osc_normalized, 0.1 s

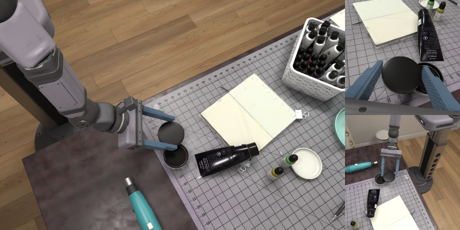R 483 338 69, 34 70 -62, 90 -44 0, 80. Camera 704 182 827, -32 23 -92, 49 87 4

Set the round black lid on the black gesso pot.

[0.074, -0.022, 0.000, 0.000, 0.000, 0.000, -0.06]
